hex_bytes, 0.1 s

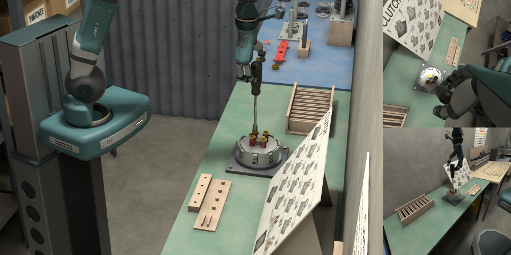R 170 737 1599, 38 80 46, -51 60 -61, 53, tips 15 13 124, 24 81 125, 6 81 125. Base. Camera 1041, -1 50 86, 100 2 0

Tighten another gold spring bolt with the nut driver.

8068048048016615DE708800800800800800800800800800800800800
